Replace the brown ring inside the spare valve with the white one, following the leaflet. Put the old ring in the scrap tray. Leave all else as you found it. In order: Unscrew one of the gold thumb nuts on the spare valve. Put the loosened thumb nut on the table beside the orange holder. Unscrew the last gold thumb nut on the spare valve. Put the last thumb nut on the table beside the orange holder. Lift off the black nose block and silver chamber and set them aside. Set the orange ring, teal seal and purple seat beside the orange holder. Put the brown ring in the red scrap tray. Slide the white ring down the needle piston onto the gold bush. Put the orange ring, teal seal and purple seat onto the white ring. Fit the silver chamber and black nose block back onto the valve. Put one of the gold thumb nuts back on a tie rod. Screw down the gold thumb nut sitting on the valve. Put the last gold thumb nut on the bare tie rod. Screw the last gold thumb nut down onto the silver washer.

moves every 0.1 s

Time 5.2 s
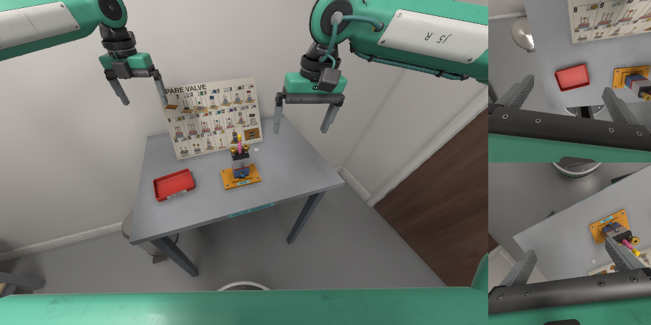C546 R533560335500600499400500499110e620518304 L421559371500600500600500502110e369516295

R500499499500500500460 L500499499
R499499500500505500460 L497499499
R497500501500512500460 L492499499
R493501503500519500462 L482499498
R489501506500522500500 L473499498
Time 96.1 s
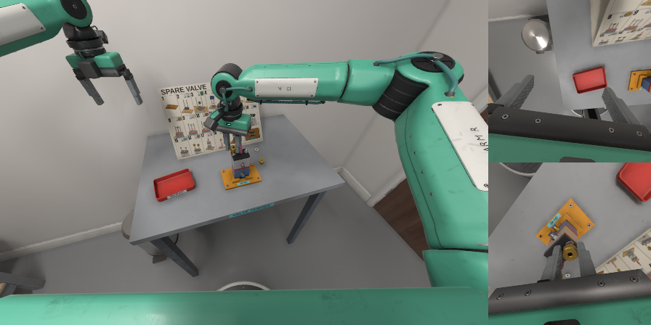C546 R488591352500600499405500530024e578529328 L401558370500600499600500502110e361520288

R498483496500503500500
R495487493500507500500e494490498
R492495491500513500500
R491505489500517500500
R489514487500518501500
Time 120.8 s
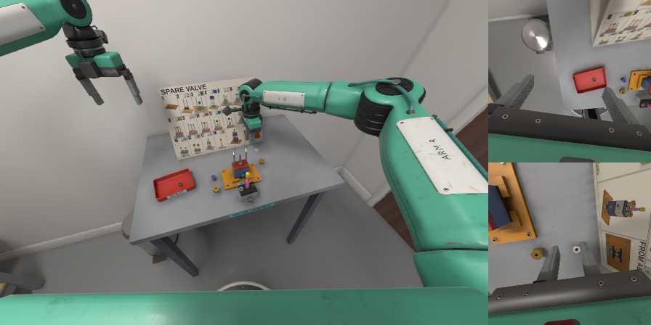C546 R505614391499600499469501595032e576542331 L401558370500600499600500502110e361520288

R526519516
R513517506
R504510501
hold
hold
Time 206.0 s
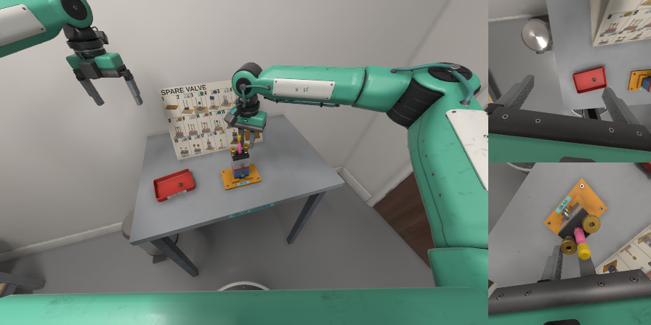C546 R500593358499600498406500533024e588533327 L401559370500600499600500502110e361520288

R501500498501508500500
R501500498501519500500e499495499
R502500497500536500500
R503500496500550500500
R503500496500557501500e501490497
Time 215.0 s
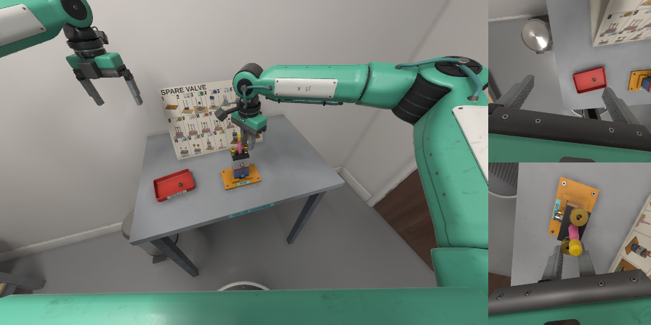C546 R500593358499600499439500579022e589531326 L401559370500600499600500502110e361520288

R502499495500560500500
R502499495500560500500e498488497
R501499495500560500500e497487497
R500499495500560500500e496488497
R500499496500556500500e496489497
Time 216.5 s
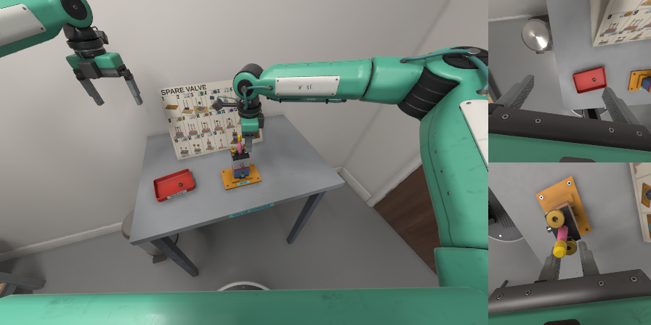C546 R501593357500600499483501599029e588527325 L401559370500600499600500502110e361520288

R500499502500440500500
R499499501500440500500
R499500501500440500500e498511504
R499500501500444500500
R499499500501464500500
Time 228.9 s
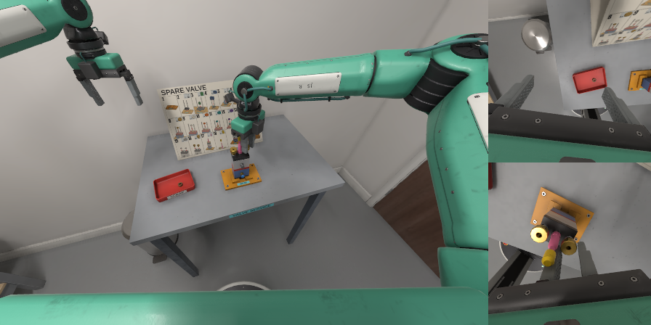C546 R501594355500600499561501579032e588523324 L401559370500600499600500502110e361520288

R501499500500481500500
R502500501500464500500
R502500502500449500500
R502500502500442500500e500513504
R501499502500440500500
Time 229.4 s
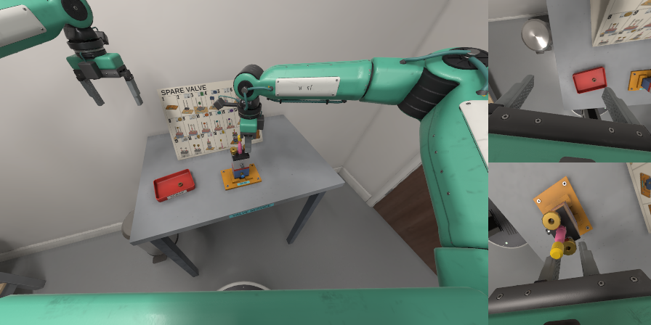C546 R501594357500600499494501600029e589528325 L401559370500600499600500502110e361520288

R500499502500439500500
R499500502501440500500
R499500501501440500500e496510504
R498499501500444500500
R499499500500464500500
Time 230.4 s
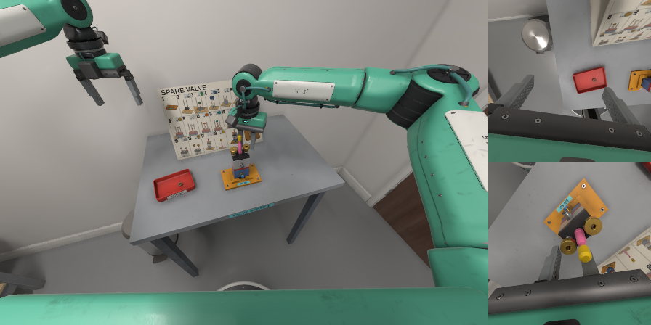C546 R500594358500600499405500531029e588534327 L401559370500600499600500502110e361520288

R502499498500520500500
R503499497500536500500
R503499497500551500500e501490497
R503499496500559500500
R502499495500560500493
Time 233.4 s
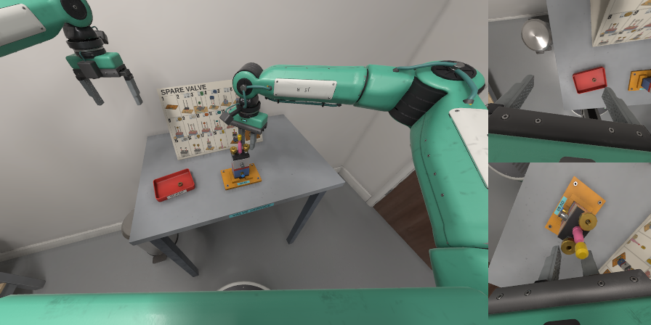C546 R500593358499600499409500541029e589533327 L401559370500600499600500502110e361520288

hold
R501499498500498500500
hold
R501499499
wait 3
R501500499
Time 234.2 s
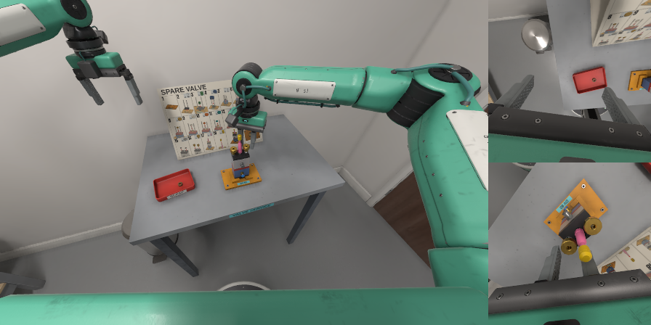C546 R500593358499600499404500530029e588534327 L401558370500600499600500502110e361520288

hold
hold
hold
R501499499500508500488
R502499498500519500500
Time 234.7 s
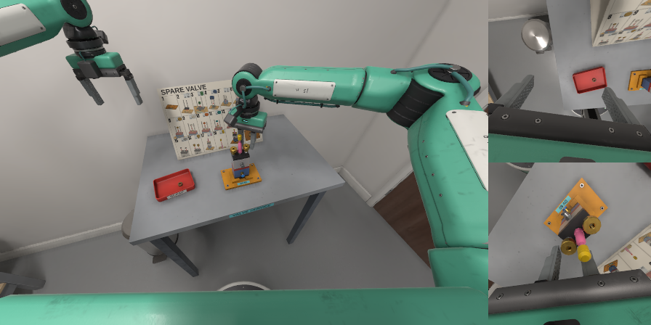C546 R500593358500600499407500537024e588534327 L401558370500600499600500502110e361520288

R503499498500537500500
R503499497500552500500e500491498
R503499496500558500500
R502499495500560500500
R502499495500560500500e499489497
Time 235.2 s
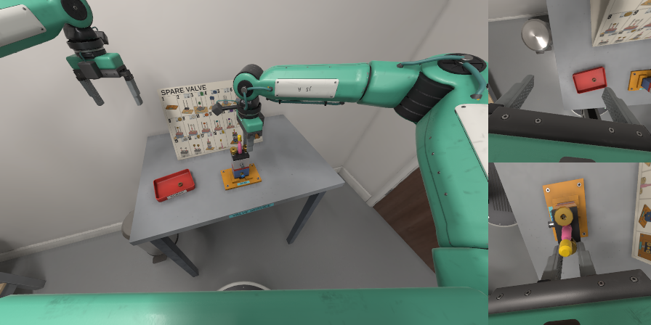C546 R501594357500600499479501598023e589530326 L401559370500600499600500502110e361520288

R501499495500560500500e497487497
R501499496500560500500e497488497
R500499496500556500500e496489497
R500499497500536500500
hold
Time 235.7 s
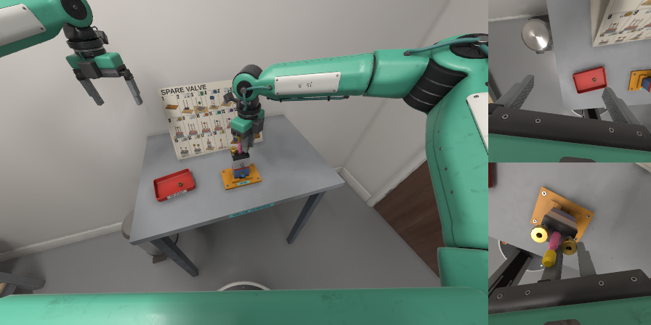C546 R501594356500600499562501579023e588523324 L401559370500600499600500502110e361520288

hold
hold
R501499499500492500510
R502499500500481500506
R502499501500464500500
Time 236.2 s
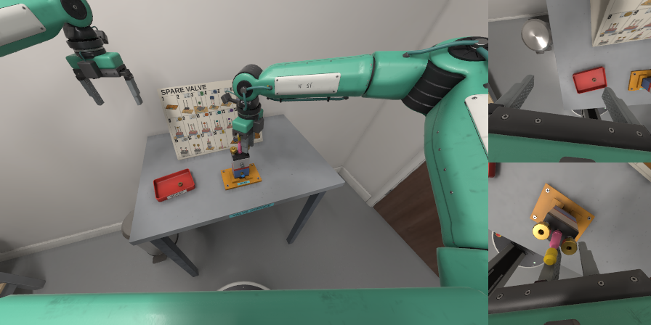C546 R501593356500600499545501589029e588524324 L401559370500600499600500502110e361520288

R502499502500449500500
R501500502500441501500e501513504
R501500503501440500500
R500499502501440500500
R499499502500440500500
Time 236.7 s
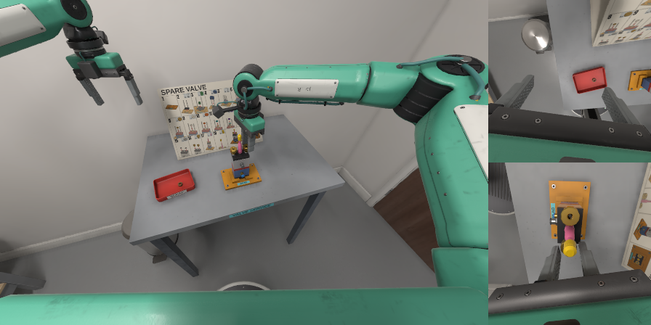C546 R501593358500600500442500582029e589530326 L401559370500600499600500502110e361520288

R499499502500440500500
R499500501500444500500e497509503
R500500499500464500500
hold
R500499499500498500500
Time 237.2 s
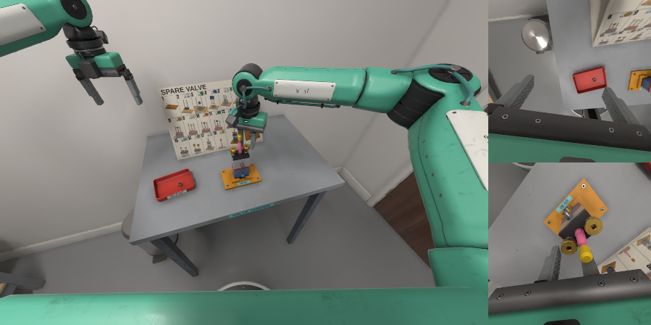C546 R500594358499600499404500530029e589534327 L401558370500600499600500502110e361520288

hold
R501499499
R502499499500502500487
R502499499501508500500
R502499498501518500500
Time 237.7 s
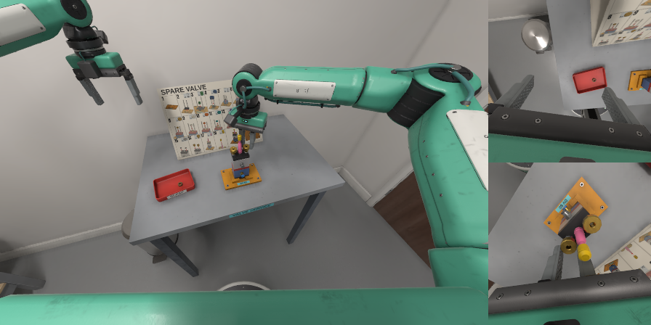C546 R500594358500600500407500538022e588534327 L401558370500600499600500502110e361520288

R502499497500536500500
R503499496500552501500
R502499496500559501500e501489497
R502499496500560501500
R501499495500560500500
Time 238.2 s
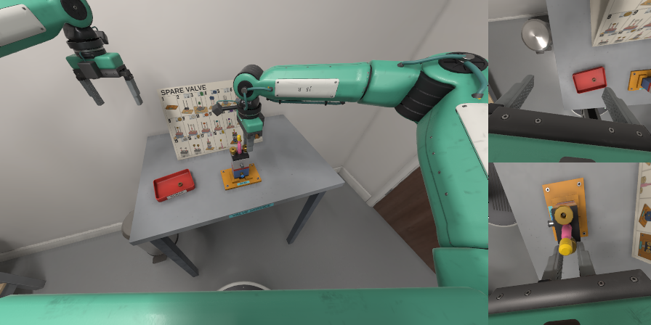C546 R501594357500600500479500598022e589529326 L401559370500600499600500502110e361520288

R501499495500560501500
R500499496500560501500e497488497
R500499496500556501500e495487497
R499499497500536500500
hold
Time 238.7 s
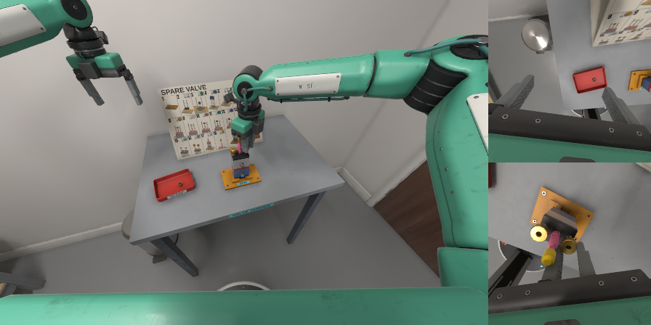C546 R501594355500600499562500579022e588523324 L401559370500600499600500502110e361520288

hold
hold
R501499500500492500510
R501499500500481500507
R502499501500463500500
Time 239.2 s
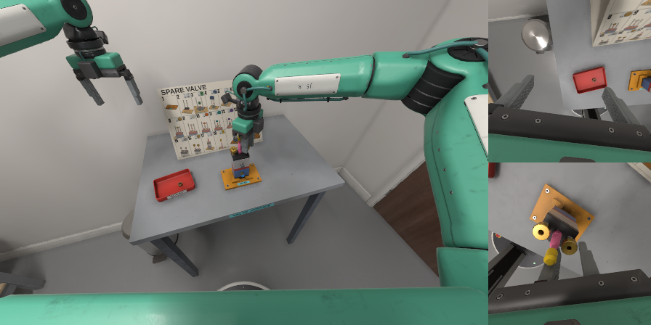C546 R501594356500600499545501589029e588524324 L401559370500600499600500502110e361520288

R503499502500448500500
R502500502500442500500e501513504
R501500502500440500500
R499499502500440500500
R499499502500440500500
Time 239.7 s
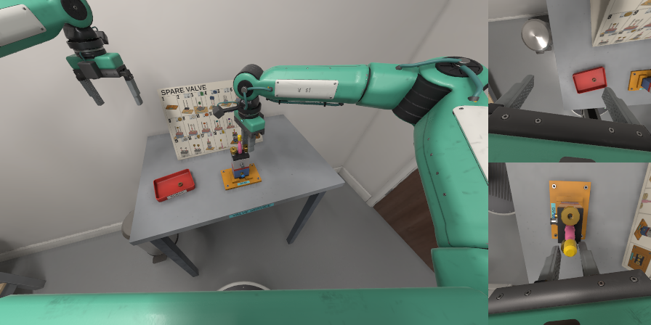C546 R501594358500600499442500582029e589531326 L401559370500600499600500502110e361520288

R499499502500440500500e498510503
R498499501501444500500
R499500500501464500500
hold
R501499499500498500500
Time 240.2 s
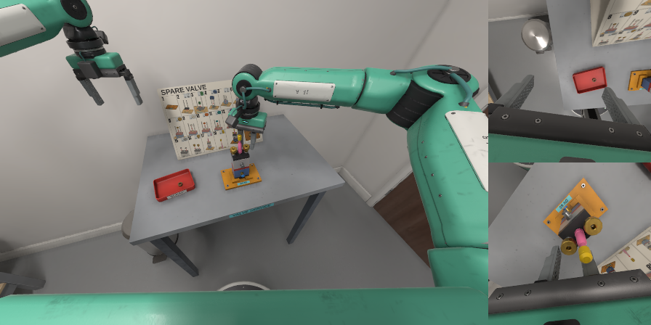C546 R500594358499600499404500529029e588534327 L401559370500600499600500502110e361520288

hold
hold
R501499499500509500488
R502499498500520500500
R503499497500536500500
R503499497500551500500e500491498
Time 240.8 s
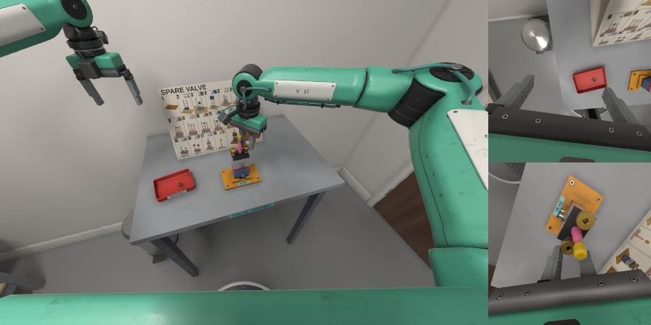C546 R500594358500600500423500564024e589533327 L401559370500600499600500502110e361520288

R503499496500559500493
R503499495500560500504
R502499495500560501500e499489497
R501499495500560501500e498486496
R501498495500560500500
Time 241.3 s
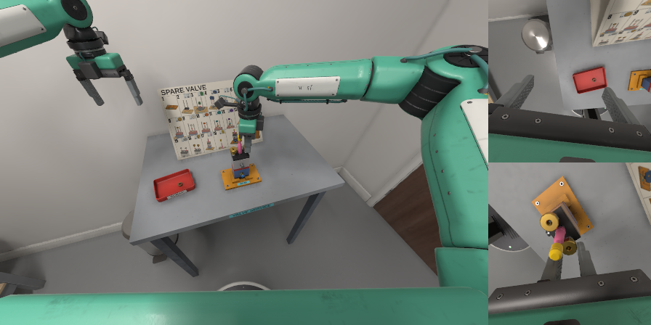C546 R501594356500600499523501597024e589526325 L401559370500600499600500502110e361520288

R500498496500556500500
R500498497500536500500
hold
R501498499500502501500
hold
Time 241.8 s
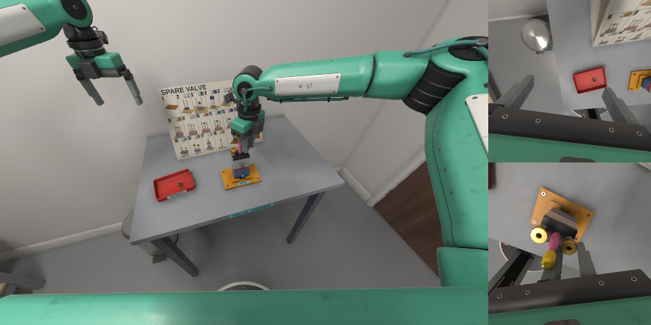C546 R501594355500600499562501579024e588524324 L401559370500600499600500502110e361520288

hold
R501498499500492500510
R502498500500481500505
R502498501500463500500
R502500502500448500500e501512504
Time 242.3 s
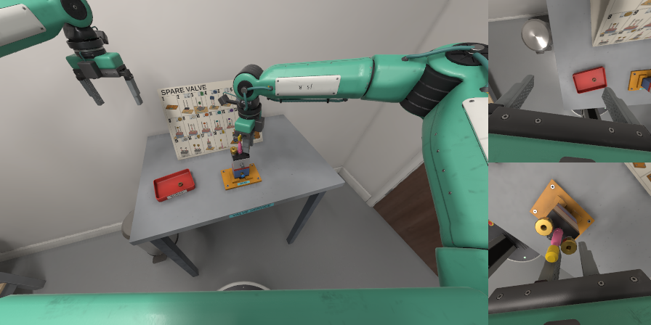C546 R501594356500600499527501596029e589526325 L401559370500600499600500502110e361520288

R501500503500441500500
R500500502500440500500
R500500502500440500500
R500499502500440500500e498510503
R499499502500440500500
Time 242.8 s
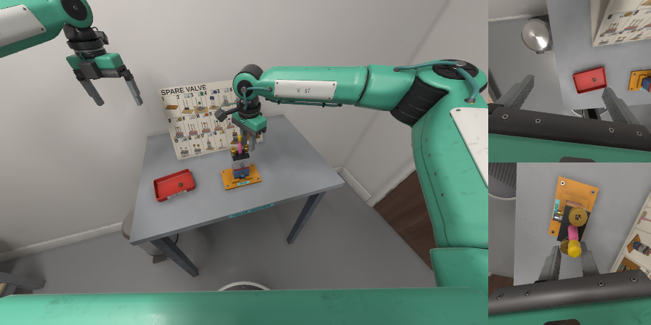C546 R500594358500600499425501567029e589532326 L401559370500600499600500502110e361520288

R498499501500444500500
R499500500500465500500
R500500499500487500500
hold
hold
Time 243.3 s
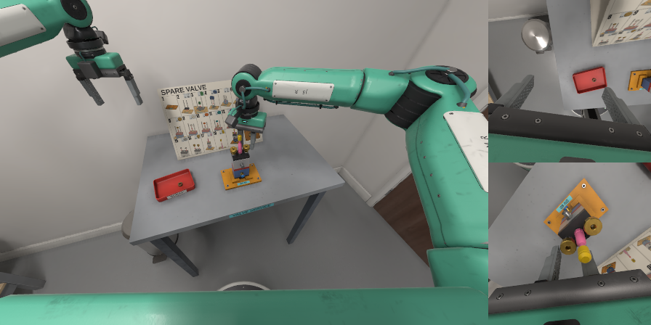C546 R500594358500600499404500529029e588535327 L401559370500600499600500502110e361520288

R501499499500509500488
R502499498500519501500
R503499498501536501500e501493498
R503499496500552500500
R502498495500559500500
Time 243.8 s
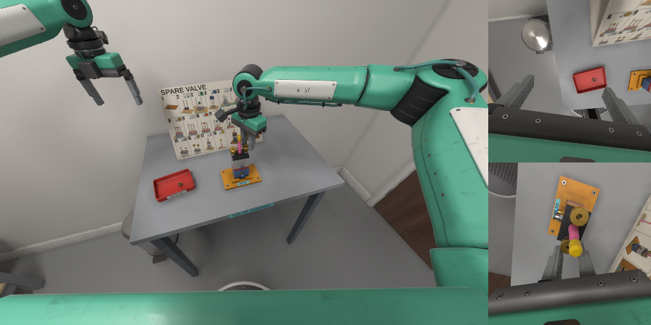C546 R501594358500600499439501579022e588532326 L401559370500600499600500502110e361520288

R502499495500560501500
R502499495500560501500e499489497
R501499495500560501500e498487497
R500499496500560500500e497487497
R499498496500556500500
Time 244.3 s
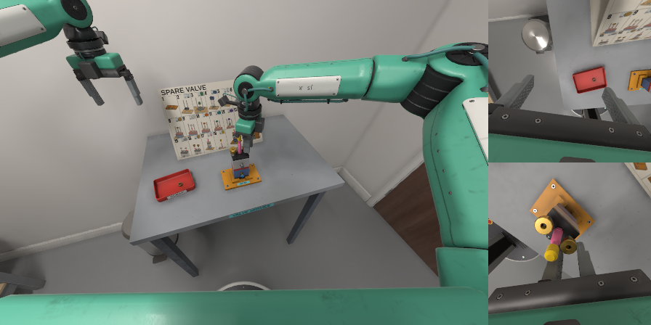C546 R501594356499600499544501590022e589526325 L401559370500600499600500502110e361520288

R500498497500536500500
hold
hold
hold
hold
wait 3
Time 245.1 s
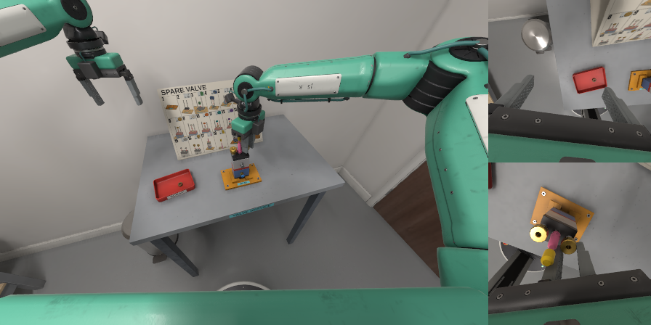C546 R501594355500600499562501579022e588524324 L401559370500600499600500502110e361520288

R501497499500492500510
R501497500500482500507
R501498501500467500500
R501500501500454500500
R501500501500448500500e499512504
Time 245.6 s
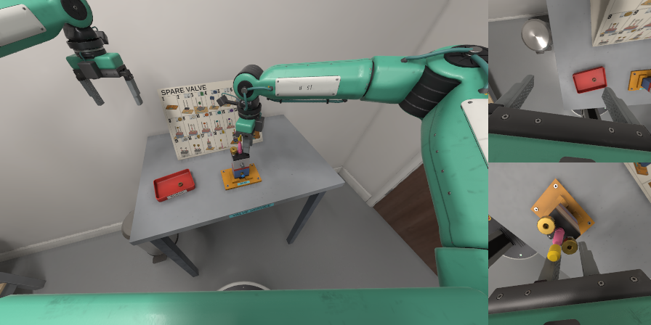C546 R501594356500600499520501598029e589527325 L401559370500600499600500502110e361520288

R500500501500447500500
R499500501500446500500
R500499501501446500500
R500499501501447500500e498508503
R499499501500451500500
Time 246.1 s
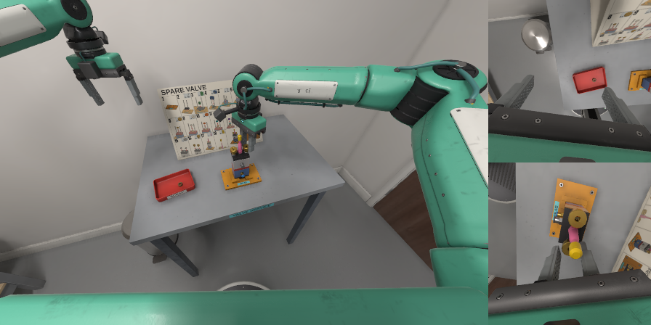C546 R500594357499600499429500571029e589532326 L401559370500600499600500502110e361520288

R500499500500469500500
R501500499500488500500
hold
hold
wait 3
R501500499
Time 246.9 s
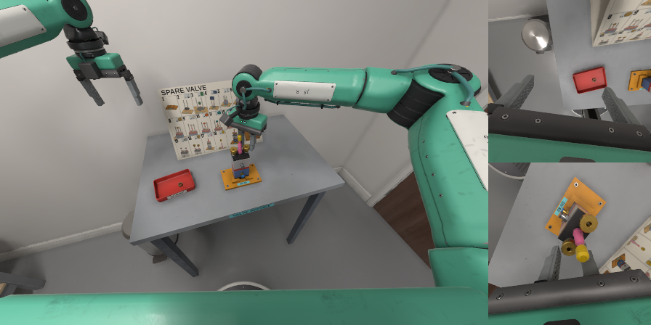C546 R500594358500600499412500548029e589534327 L401559370500600499600500502110e361520288

hold
hold
hold
R501499499500500500484
hold
hold
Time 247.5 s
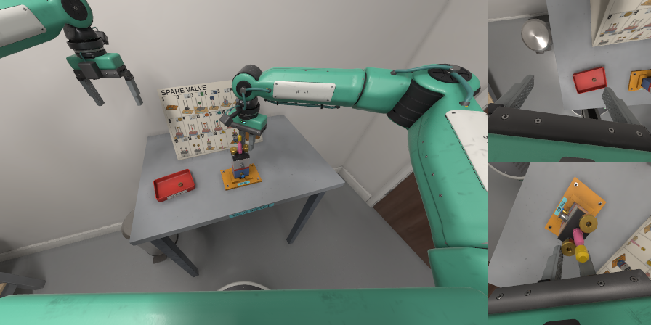C546 R500594358500600499412500548023e588534327 L401559370500600499600500502110e361520288

hold
R501499499500505500500
R501499498500513500500
R501499498500519500500
R501499498500521500500
